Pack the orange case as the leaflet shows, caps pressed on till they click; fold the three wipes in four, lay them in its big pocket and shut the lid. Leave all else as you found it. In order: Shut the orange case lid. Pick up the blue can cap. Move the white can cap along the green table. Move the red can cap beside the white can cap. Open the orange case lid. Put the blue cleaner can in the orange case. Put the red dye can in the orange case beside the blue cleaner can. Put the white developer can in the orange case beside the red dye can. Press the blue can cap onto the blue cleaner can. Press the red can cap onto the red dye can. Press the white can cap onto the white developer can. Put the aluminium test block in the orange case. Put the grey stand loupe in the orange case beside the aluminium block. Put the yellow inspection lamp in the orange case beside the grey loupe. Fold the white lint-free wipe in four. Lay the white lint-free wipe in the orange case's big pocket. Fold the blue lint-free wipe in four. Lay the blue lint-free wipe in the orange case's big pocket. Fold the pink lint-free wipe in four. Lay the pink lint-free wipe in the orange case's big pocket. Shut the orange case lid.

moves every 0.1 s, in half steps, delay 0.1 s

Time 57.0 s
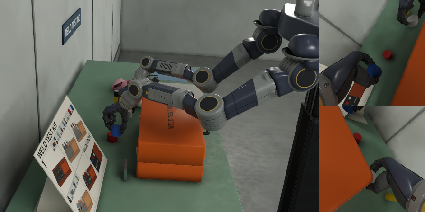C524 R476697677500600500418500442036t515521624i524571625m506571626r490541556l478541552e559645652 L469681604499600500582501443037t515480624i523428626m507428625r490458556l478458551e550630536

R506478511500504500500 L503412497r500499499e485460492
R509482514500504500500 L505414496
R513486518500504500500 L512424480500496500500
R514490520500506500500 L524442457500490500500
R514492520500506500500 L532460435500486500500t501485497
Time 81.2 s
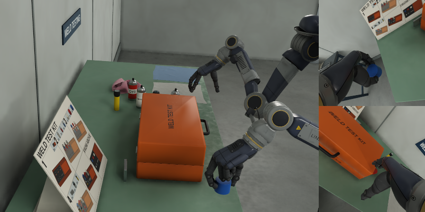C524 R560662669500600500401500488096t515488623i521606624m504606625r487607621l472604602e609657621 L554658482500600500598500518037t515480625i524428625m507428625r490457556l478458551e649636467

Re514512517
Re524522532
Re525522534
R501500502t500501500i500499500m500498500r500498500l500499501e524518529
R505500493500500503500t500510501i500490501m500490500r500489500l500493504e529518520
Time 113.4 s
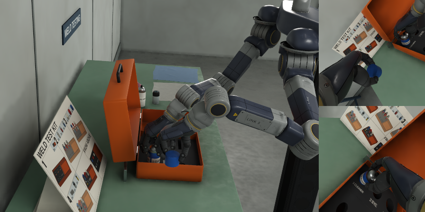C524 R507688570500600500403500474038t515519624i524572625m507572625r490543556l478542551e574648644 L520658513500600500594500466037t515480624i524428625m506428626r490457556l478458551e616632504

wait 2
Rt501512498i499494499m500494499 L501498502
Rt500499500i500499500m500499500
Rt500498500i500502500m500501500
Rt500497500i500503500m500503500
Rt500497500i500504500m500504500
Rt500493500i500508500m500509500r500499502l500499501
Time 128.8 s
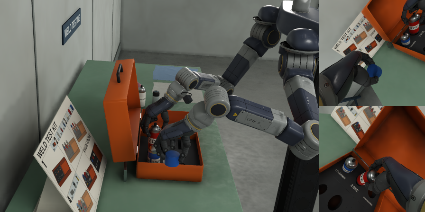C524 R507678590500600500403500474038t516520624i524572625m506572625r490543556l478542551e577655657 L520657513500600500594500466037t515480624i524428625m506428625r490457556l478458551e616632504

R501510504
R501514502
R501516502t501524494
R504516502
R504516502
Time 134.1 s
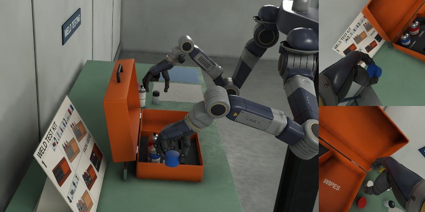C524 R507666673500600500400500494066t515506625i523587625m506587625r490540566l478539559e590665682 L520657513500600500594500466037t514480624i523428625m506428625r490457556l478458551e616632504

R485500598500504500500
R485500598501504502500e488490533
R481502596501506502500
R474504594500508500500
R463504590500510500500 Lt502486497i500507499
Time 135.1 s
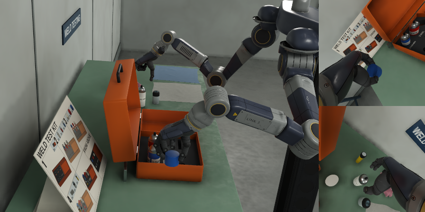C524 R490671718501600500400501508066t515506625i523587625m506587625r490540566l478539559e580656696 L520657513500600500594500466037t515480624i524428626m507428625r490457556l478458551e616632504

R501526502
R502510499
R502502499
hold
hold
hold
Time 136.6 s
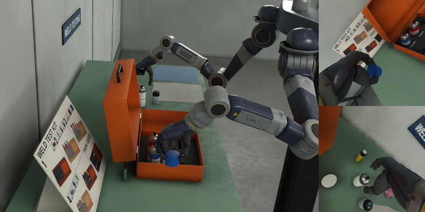C524 R489676719500600500400500508065t515507625i523586625m506587625r490540566l478539559e581658695 L520657513500600500594500466037t515480624i524428626m507428625r490457556l478458551e616632504

R503526500t500507500i500497500m500497500
R504530502t500499500i501500500m500499500
R504534502r500500501
R503534503i500501500m500501500
R501530502
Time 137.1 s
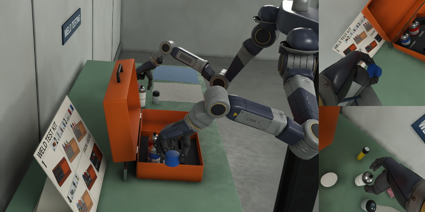C524 R490683719500600500400500508058t515511625i524584625m506583625r490540566l478539559e583659694 L520657513500600500594500466037t515480624i524428626m507428625r490457556l478458551e616632504

R503526500
R503520500
R503514500
hold
hold
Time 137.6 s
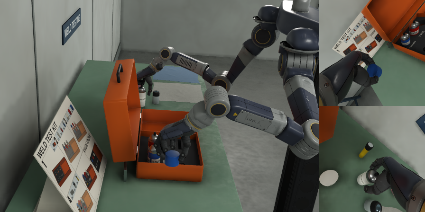C524 R490690719500600500400500508060t515510625i524584625m506584625r490540566l478539559e585661693 L520657513500600500594500466037t515480624i524428626m507428625r490457556l478458551e616632504

R501498502
hold
Rt500504500i500496500m500496500
Rt500505500i500495500m500495500
Ri500495500m500495500
Rt500504500i500495500m500495500
Rt500504500i500495500m500495500
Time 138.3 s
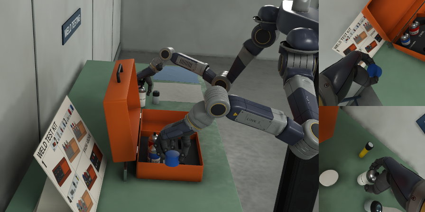C524 R490690719500600500400500508051t515514625i524580625m506580625r490540566l478539559e585661693 L520657513500600500594500466037t515480624i524428626m507428625r490457556l478458551e616632504

Rt500504500i500495500m500495500
Rt500504500i500495500m500495500
Rt500504500i500495500m500495500
Rt500499500i500500499m500495500
Rt500508499i500497500m500497499r500500499
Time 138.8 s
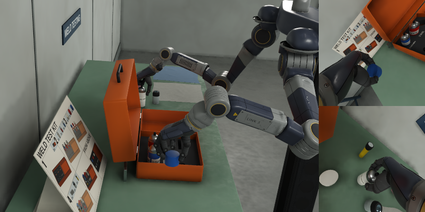C524 R489690719500600500400500508041t515517625i524573626m506573626r490540566l478539559e585661693 L520657513500600500594500466037t515480624i524428626m507428625r490457556l478458551e616632504

Rt501517496i499493498m500494497r500500497l501500498
Rt502525494i499489498m500491496
Rm500490496r500500497l501501497
Rt502523495i499487498m500488497r500500497
Rr500500497l500500498
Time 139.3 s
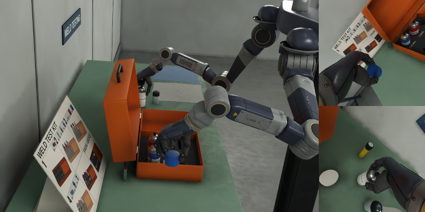C524 R490690719500600500400500508038t515520624i524573625m506572625r490540563l479540557e585661693 L520657513500600500594500466037t515480624i524428626m507428625r490457556l478458551e616632504

Rr500500497l500500498
hold
R503496500i498488497r500500497l500501498
R503476500
R501452502
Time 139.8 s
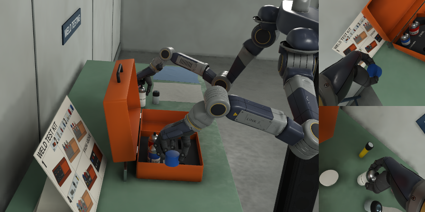C524 R490690719500600500400500508038t515519624i524572626m506572625r491540559l479541554e585661693 L520657513500600500594500466037t515480624i524428626m507428625r490457556l478458551e616632504

R501424502r499501498l500501498
R504408499
R513408484500498500500
R526422465500496500500t502524494r500502499l500500499
R541452446499492498500
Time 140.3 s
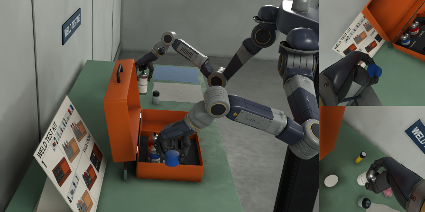C524 R491669716500600501400500507038t515519624i524572625m506572625r490541557l478542552e580657695 L520657513500600500594500466037t515480624i524428626m507428625r490457556l478458551e616632504

R552478428499488498500
R557492419500488500500
R556496417500488500500
R549498415499488498500
R539498413499490498500
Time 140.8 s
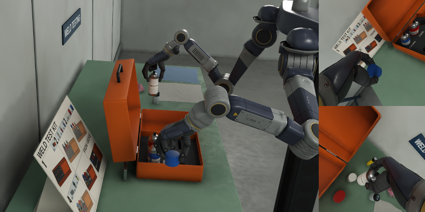C524 R505664696499600501400499497038t515519624i524572625m506572625r490542556l478542551e587662689 L520657513500600500594500466037t515480624i524428626m507428625r490457556l478458551e616632504

R527500407499490498500
R514500405499492498500
R508500403499492498500
R506498404498492501500
R506498404498494501500
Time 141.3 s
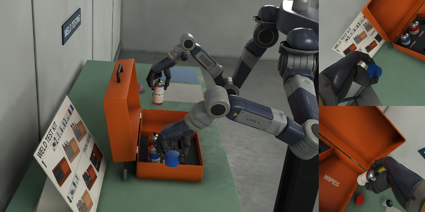C524 R510664670500600500401500489038t515519624i524572625m506572625r490542556l478542551e591665683 L520657513500600500594500466037t515480624i524428626m507428625r490457556l478458551e616632504

R506498404500494500500
R504498405499492498500
R504498405497492500500
R500502406498492501500
R497504406500492500500
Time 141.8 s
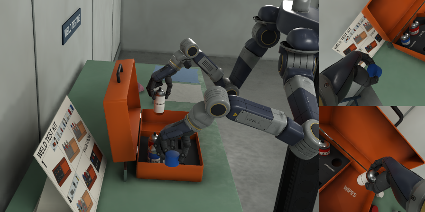C524 R511664643500600500402500483038t515519624i524572625m506572625r490542556l478542551e587664677 L520657513500600500594500466037t515480624i524428626m507428625r490457556l478458551e616632504

R493504404500492500500e468484477 Lt500487497
R492506405498492501500e468482474
R491510408498494501500e473482471
R492518413498494501500
R494536440498494501500
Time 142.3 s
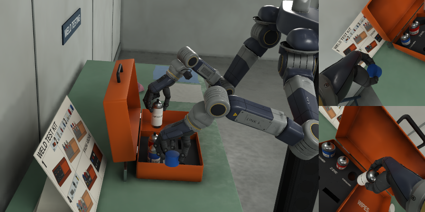C524 R508667617500600500403500476038t515519624i524572625m506572625r490542556l478542551e580660669 L520657513500600500594500466037t515480624i524428626m507428625r490457556l478458551e616632504

R499552470
R501550492
R503536500
R503518503
hold
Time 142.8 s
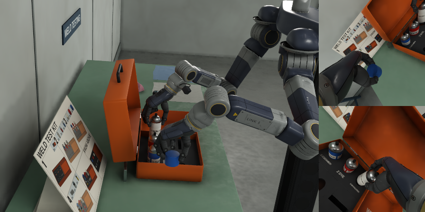C524 R507678610500600500403500474038t515519624i524572625m506572625r490542556l478542551e582661667 L520657513500600500594500466037t515480624i524428626m507428625r490457556l478458551e616632504

hold
R503498503
hold
hold
R501498504
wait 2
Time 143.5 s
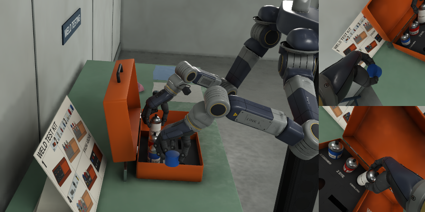C524 R507678610500600500403500474038t515519624i524572625m506572625r490542556l478542551e583661668 L520657513500600500594500466037t515480624i524428626m507428625r490457556l478458551e616632504

hold
R500500503
R500504503 Lt502486498i498508498
R500510503
R503514503
R503514503
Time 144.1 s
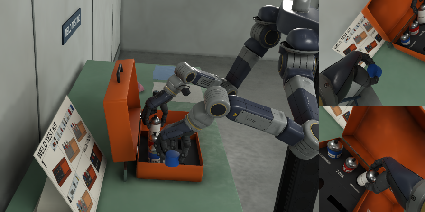C524 R507680611500600500403500474038t515519624i524572625m506572625r490542556l478542551e583662668 L520657513500600500594500466037t515480624i523428625m506428625r490457556l478458551e616632504

R501514502
R501516502
R503516503
R503514503
R501514502
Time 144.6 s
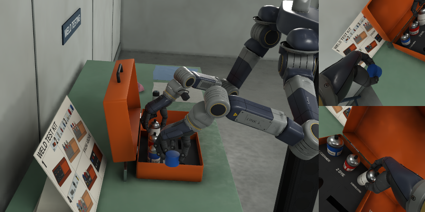C524 R507685611500600500403500474038t515519624i524572625m506572625r490542556l478542551e585663669 L520657513500600500594500466037t515480624i523428625m506428625r490457556l478458551e616632504

R503512500
R503510500
R501508502 Lt500486497i500507499
R503506503
hold
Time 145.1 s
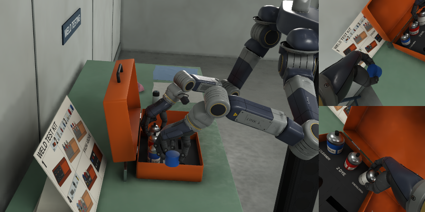C524 R507688611500600500403500474038t515519624i524572625m506572625r490542556l478542551e586663669 L520657513500600500594500466037t515480624i523428625m506428625r490457556l478458551e616632504

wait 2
Rt501512498i499494499m500495499
Rt500499500i500499500m500499500
Rt500498500i500501500m500501500
Rt500497500i500503500m500503500
Rt500497500i500504500m500504500
Rt500493500i500508500m500509500r500499502l500499501
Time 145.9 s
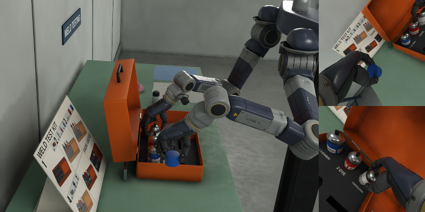C524 R507689611500600500403500474042t515517624i524574626m506573626r490542556l478542551e586663669 L520657513500600500594500466037t515480624i524428626m506428625r490457556l478458551e616632504

Rt500493500i500509500m500510500r500497503l500499503
Rr500499506
Rr500499504l501499505
Rr500500503
Rr500500502l500500503
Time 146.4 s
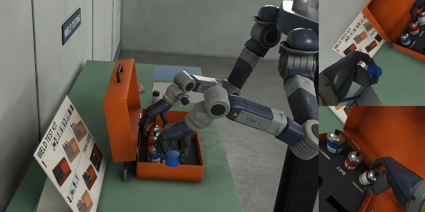C524 R507689611500600500403500474060t515509624i524584626m506584626r490540562l478540555e586664669 L520657513500600500594500466037t515480624i524428626m506428625r490457556l478458551e616632504

Rr500500502l500500502
Rr500500502l500500502
Rr500500502
Rr500500502
R501490502t500498500i500502500m500502500l501499501 L501498507500498500500
R501472502r500500501 L500500518500494500500
R501450502 L497502531500492500500
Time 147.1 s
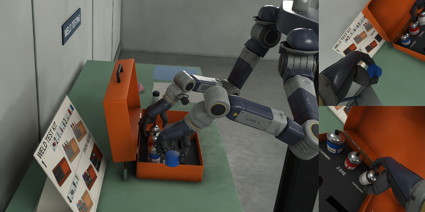C524 R507688611500600500403500474061t515509624i524584626m506585626r490540565l478540559e586663669 L520657513500600500594500466037t515480624i524428626m506428625r490457556l478458551e616632504

R503430500 L496502539500490500500
R504422507 L495502544500490500500e493502501
R505424519 L493502545500492500500e490500500
R508442538502504499500 L493502545500492500500e487502503
R513468559502506499500 L494500546500494500500
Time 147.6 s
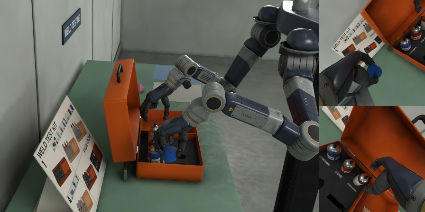C524 R507671612500600499403500474064t515507624i524586626m506586626r490540566l479539560e580660667 L518659523500600500597500474037t515480624i524428626m506428625r490457556l478458551e615633505

R516488575500508500500 L493500548500496500500
R518496581500508500500 L491500546500496500500
R518500581500508500500 L493500545500496500500
R517502580500506500500 L493500545500496500500
R517502580502506499500 L492502543500496500500
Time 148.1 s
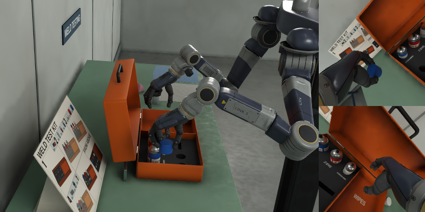C524 R511666631500600500402500481064t515507624i524586626m506586626r490540566l479539560e586663673 L515659535500600500598500479037t515480624i524428626m506428625r490457556l478458551e610635506

R517500580502508499500 L493500545498496501500
R517500580500508500500 L493500545498496501500e475498505
R517502580500508500500 L493500545500494500500e474496503
R517502580502508499500 L493500545
R518504581502508499500 L493500545500496500500
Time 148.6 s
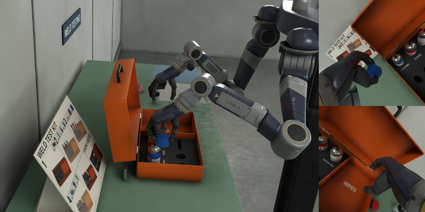C524 R515667653500600500401500488064t515507624i524586626m506586626r490540566l479539560e595667678 L513660547500600500599500483037t515480624i524428626m506428625r490457556l478458551e603635508

R518508578501506502500 L491500546501496502500
R518512578501506502500 L491500546501496502500
R518514578500508500500 L493500545500496500500
R520516577500508500500 L493502545500496500500
R520522574500506500500 L492504543498494501500
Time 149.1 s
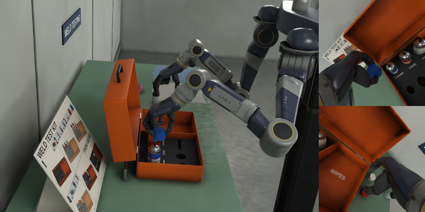C524 R519670674500600500400500495064t515507624i524586626m506586626r490540566l479539560e603670680 L510660559500600501599500487037t515480624i524428626m506428625r490457556l478458551e595636511

R518530568500506500500 L493506542e467496514
R514546554500506500500 L495514538500496500500
R510564531 L496526529
R506570513 L497534518
R504566505 L499532506
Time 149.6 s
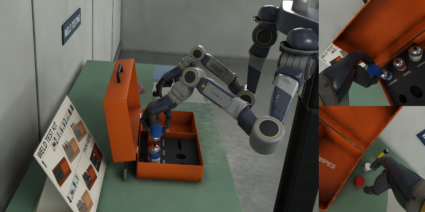C524 R523681690500600500400500499064t515507624i524586626m506586626r490540566l479539560e612671679 L508664570500600500600500491037t515480624i524428626m506428625r490457556l478458551e588637515

R503554500 L501528502
R502538499 L502520499
R500522500 L503512500
hold
hold
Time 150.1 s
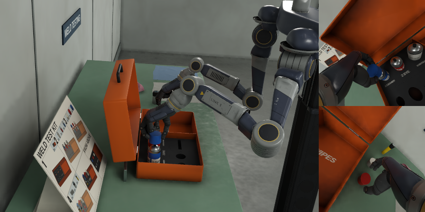C524 R523694690500600500400500499064t515507624i524586626m506586626r490540566l479539560e619672676 L507671570500600500600500491037t515480624i524428626m506428625r490457556l478458551e590640517

R503498500
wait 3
R502500499
hold
hold
R500498500
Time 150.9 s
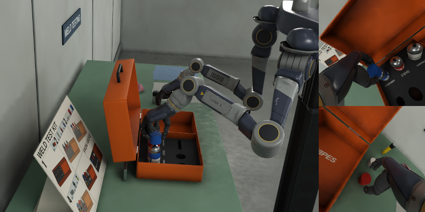C524 R523694690500600500400500499064t515507624i524586626m506586626r490540566l479539560e619672676 L507671570500600500600500491038t515481624i524428626m506428626r490457556l478458551e590641517

hold
L501500502t502482497i498509498m500508498
L501502502t503475494i498513497m500512496
L503506500t503474493i498514496
L502510499t502472492i498515496m499514495
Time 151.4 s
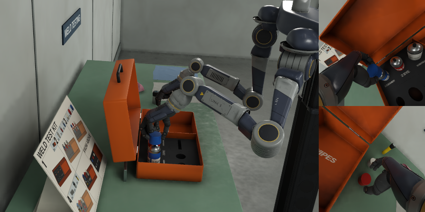C524 R523694690500600500400500499064t515507624i524586626m506586626r490540566l479539560e619672676 L507672570500600500600500491037t515480624i523428626m507428625r490457556l478458551e590641517

L502512499
L503512500
L503512500e502500499
L501512502
L501512502
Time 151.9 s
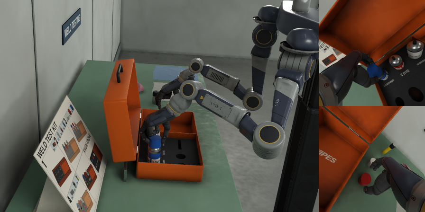C524 R523694690500600500400500499064t515507624i524586626m506586626r490540566l479539560e619672676 L507675570500600500600500491037t515480624i523428625m506429625r490457556l478458551e592642517

L503510500
L503508500
L503506500
L503506500
hold
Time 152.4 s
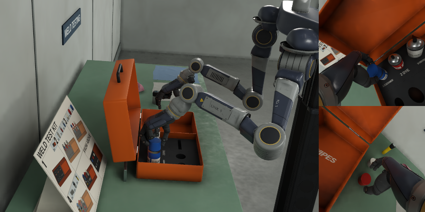C524 R523694690500600500400500499064t515507624i524586626m506586626r490540566l479539560e619672676 L507678570500600500600500491037t515480624i523428625m506429625r490457556l478458551e592643518

hold
L501502502t502467490i499518496m500516495
L501504502t502464488i499520495m500517494
L501506502t503462486i498520494m500518493
L503510500t503462487
L503512500
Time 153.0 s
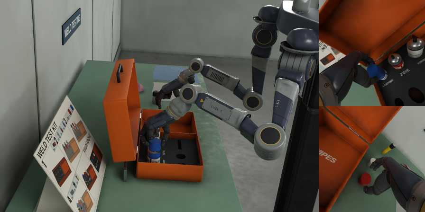C524 R523694690500600500400500499064t515507624i524586626m506586626r490540566l479539560e619672676 L507678570500600500600500491036t514480624i524429625m506429625r490457556l478458551e593643518

L503514500
L502516499
L501518502
L501518502
R500500500
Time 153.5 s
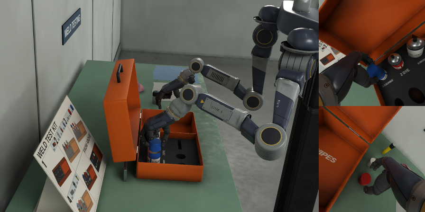C524 R523694690500600500400500499064t515507624i524586626m506586626r490540566l479539560e619672676 L507679570499600500600501491036t513480624i523429625m506429625r490457556l478458551e593644518

L503518500
hold
L503518500
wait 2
L503516500
L503512500
L503506500
L503500500
L503494500
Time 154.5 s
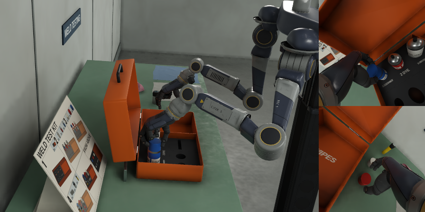C524 R523694690500600500400500499064t515507624i524586626m506586626r490540566l479539560e619672676 L507678570500600500600500491036t513480624i523429625m506429625r490457556l478458551e593644518

L503490500
L503486500t505465488i499517495m499516494
L503484500t504472492i499513497m500513496
L501488502
L501492502
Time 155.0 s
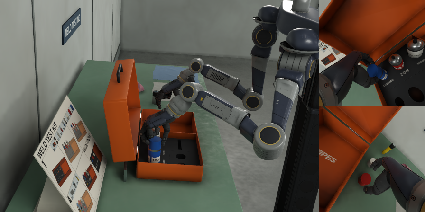C524 R523694690500600500400500500064t515507624i524586626m506586626r490540566l479539560e619672676 L507676570500600500600500491036t514480624i524429625m506429625r490457556l478458551e592643518

L501494502i498514497
hold
hold
hold
L503502500
L503506500
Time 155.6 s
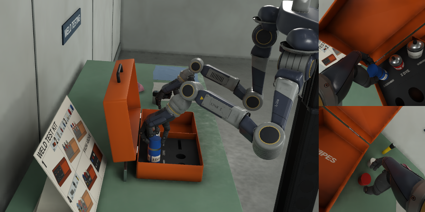C524 R523694690500600500400500499064t515507624i524586626m506586626r490540566l479539560e619672676 L507676570500600500600500491037t514480624i524428626m507429625r490457556l478458551e592643518

L503510500
L503512500e501500502
L503514500
L503514500t502473492
L503514500t502471492i498516496m499515495
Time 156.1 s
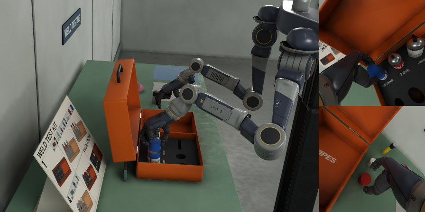C524 R523694690500600500400500499064t515507624i524586626m506586626r490540566l479539560e619672676 L507678570499600500600501491036t514480624i524429626m507429625r490457556l478458551e593643518

L501518502t502467490i498517495m499516494
L501520502t503464488i498519495m499517494
L501522502t504462487i498519495m500518494
Lt505462487
hold
hold
